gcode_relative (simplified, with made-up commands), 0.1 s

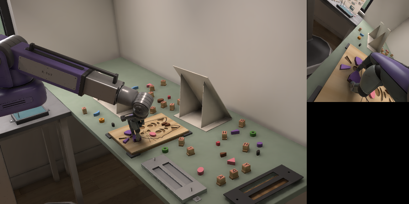R 450 -269 39, 0 1 -100, 5 100 1, 15, tips 15 21 122, 15 70 123, 7 33 70, -8 28 64, -17 31 56. Base. Camera -75 -1682 883, 37 83 -42, 89 -44 -9

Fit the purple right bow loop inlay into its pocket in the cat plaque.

G91 G1 X-0.2 Y-0.4 Z-2.0 A0.2 B0.0 C0.2 S0.6
